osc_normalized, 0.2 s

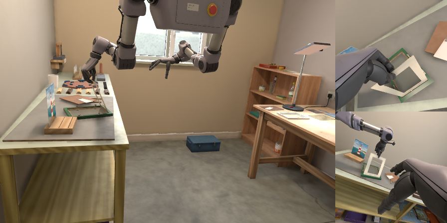R 537 -133 262, -1 45 -89, 34 84 42, 96, tips 15 -12 123, 26 105 124, 5 106 125, -16 106 122, -40 102 103. L 544 292 209, 3 -30 -95, 1 -95 30, 0, tips 15 -41 124, 21 -52 125, 5 -51 125, -12 -43 56, -28 -40 50. Base. Camera -949 560 496, 85 -45 -29, -44 -89 8

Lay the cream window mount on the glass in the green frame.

[0.000, 0.000, 0.000, 0.000, 0.000, 0.000, -1.00, 0.000, 0.000, 0.000, 0.000, 0.000, 0.000, 0.000, 0.000, 0.000, 0.000, 0.000, 0.000, 0.000, 0.000, 0.000, -0.004, 0.017, -0.005, -0.029, -0.005, 0.002, 1.00, -0.019, 0.137, 0.062, 0.006, -0.082, 0.032, 0.000, -0.069, 0.038, 0.000, 0.000, 0.000, 0.000, 0.000, 0.000, 0.000, 0.000, 0.000]
